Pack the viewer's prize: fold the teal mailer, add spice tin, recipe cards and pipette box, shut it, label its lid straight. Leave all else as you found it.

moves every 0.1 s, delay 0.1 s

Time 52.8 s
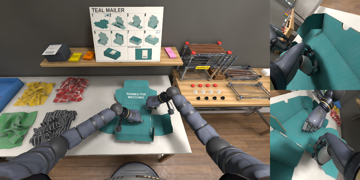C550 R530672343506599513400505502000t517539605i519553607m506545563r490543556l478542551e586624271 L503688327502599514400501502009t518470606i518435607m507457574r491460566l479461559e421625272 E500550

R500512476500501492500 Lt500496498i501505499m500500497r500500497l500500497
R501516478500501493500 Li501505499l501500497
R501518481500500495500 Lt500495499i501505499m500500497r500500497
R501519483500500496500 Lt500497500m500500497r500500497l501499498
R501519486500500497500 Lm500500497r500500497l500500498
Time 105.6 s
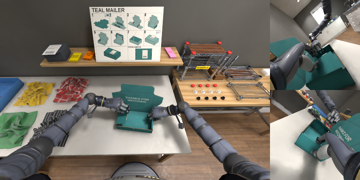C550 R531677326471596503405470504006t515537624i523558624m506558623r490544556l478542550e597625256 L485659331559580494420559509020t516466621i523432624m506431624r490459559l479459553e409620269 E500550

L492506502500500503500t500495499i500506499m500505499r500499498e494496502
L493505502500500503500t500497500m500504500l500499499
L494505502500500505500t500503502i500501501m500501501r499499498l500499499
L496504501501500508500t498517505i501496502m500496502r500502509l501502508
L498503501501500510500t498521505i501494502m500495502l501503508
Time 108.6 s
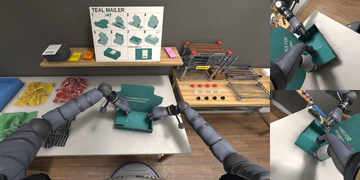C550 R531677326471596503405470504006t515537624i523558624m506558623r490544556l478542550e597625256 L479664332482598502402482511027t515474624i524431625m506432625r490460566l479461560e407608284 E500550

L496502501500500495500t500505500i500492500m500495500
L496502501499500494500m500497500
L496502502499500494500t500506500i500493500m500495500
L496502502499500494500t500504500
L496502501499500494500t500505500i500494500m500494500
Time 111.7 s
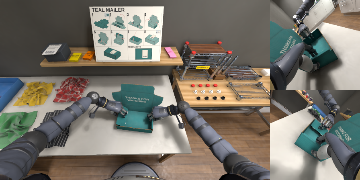C550 R531677326471596503405470504006t515537624i523558624m506559623r490544556l478542550e597625256 L477673332521598498403522511029t515473624i524430625m506429624r490459561l479460556e404615274 E500550

L498506499t501493499i500502500m500502500
L498505499t501493499i500504500m500503500
Lt501493499i499505499m500503500
Lt501493499i499506499m500505499r500500499l500500499
Lt501491498i499506499m500505499
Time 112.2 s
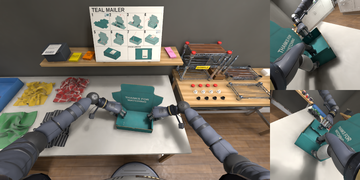C550 R531677326471596503405470504006t516537624i523558624m506559623r490544556l478542550e597625256 L476675332521598498403521511022t515469623i524432625m506431624r490459562l479460556e404615273 E500550

Lt501490498i500507499m500505499
Lt502489497i500507499m500505499r500500499l500500499
Lt502487496i500507498m500505498
Lt502486496i499508498m499506498r500499499
Lt502485496i499509498m499507498
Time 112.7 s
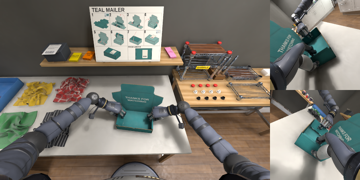C550 R531677326471596503405470504006t516537624i523558624m506559623r490544556l478542550e597625256 L475675332521598498403521511017t515467623i524435625m507434624r490459560l478460555e404615273 E500550

Lt502484495i499509497r500499499l500499499
Lt502483494i499510497
Lt503482494m500507497r499500499
L501502500t503481493m500508497l501500499
Lt503480493i498511497r500500499
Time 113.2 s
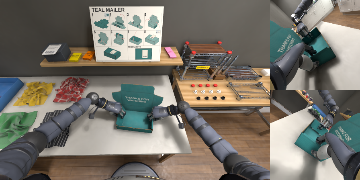C550 R531677326471596503405470504006t516537624i523558624m506559623r490544556l478542550e597625256 L475675332521598498403521511016t515466623i524436625m506435624r490458559l478459554e404615273 E500550

L500503500500500501500t503479492i498511496m500509496
L499504500
L499504500500500501500t503479492i499513496m499510496r500499499l500500499
L500503500499500501500t503479491i499514495m499511495
L500503500
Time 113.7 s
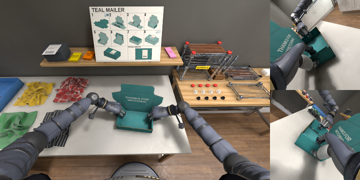C550 R531677326470595503405470504006t515537624i523558624m506559623r490544556l478542550e597625256 L475675332520598499403520511014t515464622i523435625m506435624r490458558l479459553e404615273 E500550

Lt504478491i498515495m500513495r500500499l500499499
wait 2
L500501500
L500500500
L500499500t503477490m499513494r499499499
L500498500
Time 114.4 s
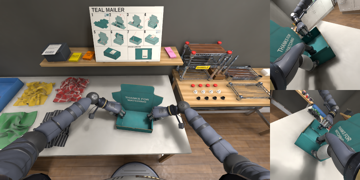C550 R531677326470595503405470504006t516537624i523558624m506559623r490544556l478542550e597625256 L475675332519598498402519511013t515464622i524436625m507435624r490457557l478458551e404615273 E500550

Rm500499500 L500498500
hold
hold
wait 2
L499503500499500492500t503481493i498514495m499511495
L499506501498500486500t503483494i498513495m499510495
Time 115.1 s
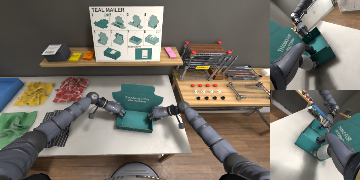C550 R531677326470595503405470504006t516537624i523558624m506559623r490544556l478542550e597625256 L475675332519598498402519511013t515464622i524435625m506435624r489457556l478458551e403614273 E500550

L500507501499500489500t503485495i498512496
L501507501t502486496m500509496
L502510501500500502500t502488496i498511496
L502512501500500505500m500509496
L502514501500500507500t502486495i499509497m499507497
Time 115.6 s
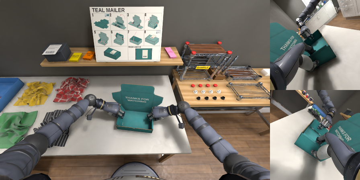C550 R531677327471596503405470504006t515537624i523558624m506559623r490544556l478542550e597625257 L475676332531595497406531511014t515464622i523435625m506435624r489457556l478458551e405617272 E500550

L502516501500500509500i499508498
L502518501500500510500t501487496
L502520500499500509500e504498506
L502520500498500506500
hold
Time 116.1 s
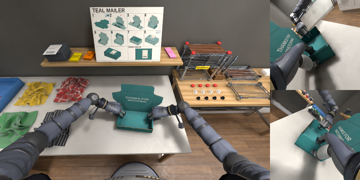C550 R531677327471596503405471504006t515537624i523558624m506559623r490544556l478542550e597625258 L475677333519598501402518512010t516462622i523437624m506437624r489456555l478458551e404615275 E500550

Lt501489496
Lm500503499
L501519500496499502500m500503499
hold
Lt501485495i499506498m500505498
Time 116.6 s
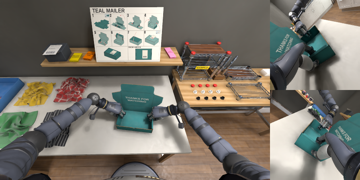C550 R531677327471596503405470504006t515537624i523558624m506559623r490544556l478542550e597625258 L475677333517599502402517512010t517463622i523438624m506438623r489457554l478458551e404614275 E500550

L501516500496500501500t502478491i499510496m500508496
L501513500496500500500
L501509500495500499500t502477490i499511496m500509496
L501506500t502477490
L501504500497499499500
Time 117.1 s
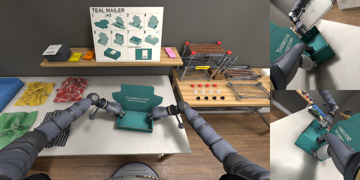C550 R531677327471596503405470504006t515537624i523558624m506559623r490544556l478542550e597625257 L474677332518598501402517512008t516462622i523439624m506439623r489456555l478458551e404614274 E500550

L502502500
L502501500497500499500
hold
hold
hold
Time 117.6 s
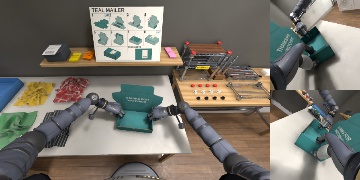C550 R531677326471596503405470504006t515537624i523558624m506559623r490544556l478542550e597625256 L474676332519598499402519511008t516461622i523439624m507439623r489456556l478458551e404614273 E500550

hold
L502501501499500498500
L501500501499500496500
L501499501498500496500
L501498501498499497500
Rt501509498
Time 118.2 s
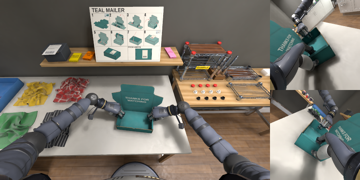C550 R531677326471596503405470504006t515537624i523558624m506559623r490544556l478542550e597625256 L474676332523597498403523511008t516462622i523439624m507439623r489456556l478458551e404615273 E500550

hold
Rt501509497
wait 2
L500501501499500492500
L499501501498500485500t504477489
L499502501497500483500
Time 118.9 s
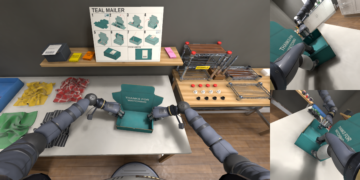C550 R531677326470595503405470504006t515537624i523558624m506559623r490544556l478542550e597625256 L474676332530595497405530511008t516462622i524439624m507439623r489456557l478458551e404615272 E500550

L499503501498500484500
L500502501498500489500
Li498512496m499511495
hold
hold
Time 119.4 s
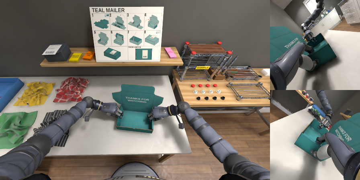C550 R531677326471596503405470504006t515537624i523558624m506559623r490544556l478542550e598625256 L474676332546588495412547510007t516460621i524438625m507438624r489456556l478458551e408619271 E500550

Lt503479491i498513495m499512494
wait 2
L503500501501500506500
L504500500501500512500
Rt501510497 L505500500501500515500
L505501500501500515500t504477490i497516494m499514493
L505501500501500514500
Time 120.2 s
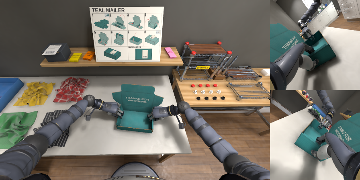C550 R531677326471596503405470504006t515537624i523558624m506559623r490544556l478542550e598625256 L474676332534594497407534510006t516459621i524439624m507438624r490457555l478458551e405617272 E500550

L505502500501500513500
Lt504475488i499513495m499512494
hold
hold
L501503501t503479491i498510497m499509496
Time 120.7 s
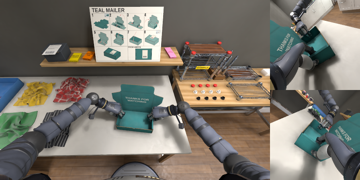C550 R531677326471596503405470504006t515537624i523558624m506559623r490544556l478542550e597625256 L474676332518598498402518511005t516461622i524441624m507441623r489457556l478458551e404614273 E500550

L501506500t503482492i498508497m499508497
L501509500t503484494i498507498m499507498
L501511500t502485495i499506498m499506498
L501514500499500500500t502487495m499505498
L501516500t500487495m500504498e504503502
L501519500t500488496i499505499m500504499
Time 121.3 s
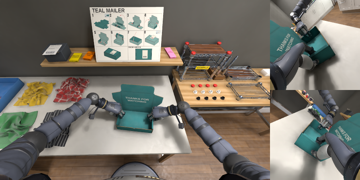C550 R531677327471596503405471504006t515537624i523558624m506559623r490544556l478542550e597625257 L474677333519598499402519511005t517461623i523441624m506441623r489456556l478458551e404615274 E500550

L500521500
L500521500498500501500t500488496m500503499
L500520500t500488496
hold
Lt500488496
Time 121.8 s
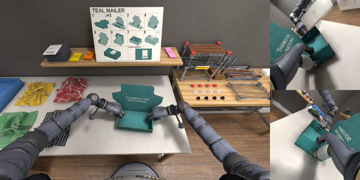C550 R531677327471596503405470504006t515537624i523558624m506559623r490544556l478542550e597625257 L474677333520598501403520512005t517462623i523442624m506442623r489456556l478458551e404615275 E500550

hold
hold
hold
R501506499498501499500 L500514500496499499500
R500505499498503499500t501507498i499496498m500499500 L500510500496499497500t500491497i500502499m500501499
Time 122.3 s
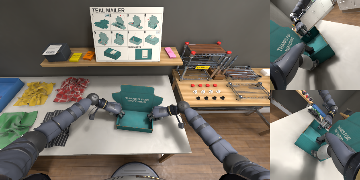C550 R531677327471596503405470504006t515537624i523558624m506559623r490544556l478542550e597625257 L475677333520598501403520512005t517462623i523442624m506442623r489456556l478458551e404615275 E500550

R500503499498503499500t501502499i500499499 L500507500496500496500t500497499i500501500m500501500
R500501499499503499500t500499500i500501500m500501500r500501500 L500503500496500496500t500501500i500499500m500499500
R500500499499503499500t500498500i500502501m500502500r500501500 L501500501497499497500t500502500i500498500m500498500
R500498499499502499500t501500500m500501500r500500501 L501497501t500499500i500499500m500499500
R500495499499501499500t501499500i500502500m500502500r500499500 L500495500t500500499i500498500m500498500
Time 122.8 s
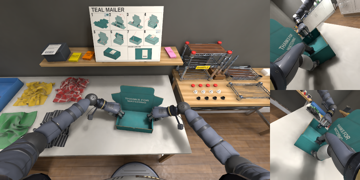C551 R531676325473596503404473510010t515535624i523559624m506560624r490544556l478542550e598625254 L474676331526597498404526511009t516465623i523441624m507441623r489456556l478458551e404615272 E500550

R500493500500501498500t500498500i500503500m500504500 L499493499500500501500t500503500i500496500m500496500
R500490500501500497500t500489500i501509500m500509501r500498503l500498503 L499490499501500502500t500511500i500491500m500492501r500501502l501502502
R500485498502500496500t500493500i501504500m500504501r500499504l500499503 L499484499502500503500t499508501i500494501m500495502r501503504l501502503
R501469495505500494500t500488500i501511500m500510501r500498506l501498505 L498469496506500505500t499513501i500488501m500489502r501504505l501503504
R503454492509500493500t500496501i500504501m500504501r499500504 L496454492510500506500t499505501i500495501m500495501r500500504l500501505
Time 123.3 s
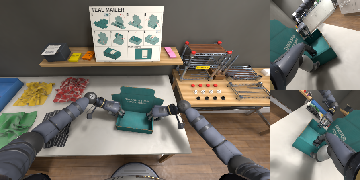C551 R531672325477597504403477510025t515527624i524567625m506567624r490542559l478541553e600624254 L474671331524597499403524511024t516473623i523433625m507434624r490458558l478460553e401613272 E500550

R512448491508500494500t500489500i500511500m500511500l500500502 L486449488509499504500t499511500i500489500m500488500r500500504l500500504
R522451490505499496500t500487500i500513500m500513500r500500502l500500502 L476451487506498503500t500517500i500484500m500483500r500500504e465472486
R527454492504499497500i500512500m500512500 L471454487505497503500t500524500i500477500m500476500l501500502
R528455493504498496500l500500502 L471455488505497503500t501522500i500476499m500475500r500500502
R527455492505498496500r500499501l500500502 L471455487505497503500t500515500r500500501
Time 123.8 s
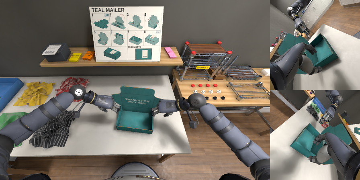C551 R539646321487598516401485508056t515511624i524583625m506582625r490542564l478540557e614614251 L465646326515598514402514511066t515494625i523412626m507412626r490460565l478461558e384600266 E500550

R527454491505498496500r500499501 L470454487505497503500t500509499l500500501
R527454490505498496500 L470454487505497503500i500497500
R528454491505498496500r500499501l501499501 L471454487505497504500
R528455492504499496500e520469492 L471455487505496504500
R528455492504499496500r500500501e518469491 L471455487505496503500
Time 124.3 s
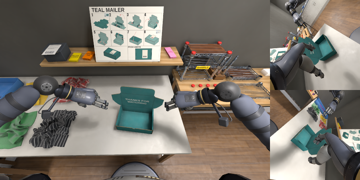C551 R554621317494596526400493503061t515509624i524585625m506585625r490540565l478540559e628598247 L449621320508597524400507506096t515510624i523395625m507395625r490460566l479461560e370581254 E500550

R527454491505498496500e517468490 L471454487505497503500
R527454491505498496500e514470489 L471454487505497503500
R528454492503499497500e510476491 L471454488504498503500
R526458493502499498500 L472457489502499502500
R517474496 L482473493
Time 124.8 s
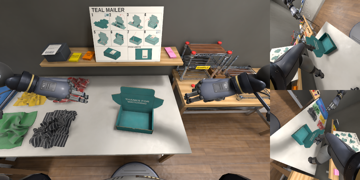C551 R569597313499594534400499500061t515509624i524585625m506585625r490540566l479539560e636582242 L433597313501594533400501501096t515511624i523395625m507395625r490460566l479461560e363551236 E500550

R506491499
L499501501500500500500
hold
hold
hold
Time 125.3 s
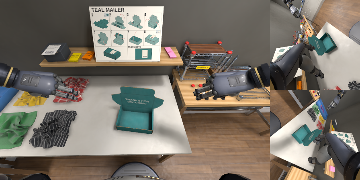C551 R574590311500594534400500499061t515509624i524585625m506585625r490540566l479539560e637580241 L429590311500594534400500500096t515511624i523395625m507395625r490460566l479461560e364542230 E500550

hold
R500500499
R500499499 L500500499
hold
hold
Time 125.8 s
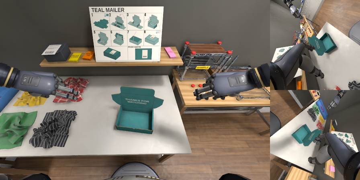C551 R574590311500594534400500500061t515509624i524585625m506585625r490540566l479539560e637580241 L429590311500594534400500500096t515511624i523395625m507395625r490460566l479461560e364542230 E500550

hold
hold
B503500504
B511500516
B523501534
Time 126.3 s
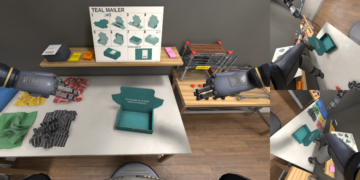C550 R574589311500594534400500500061t515509624i524585625m506585625r490540566l479539560e637580241 L429589311500594534400500500096t515511624i523395625m507395625r490460566l479461560e364542230 E500550

R498501504 L498501503 B535502550
R497502507 B543502560
B545502562
B543502561
B536502553
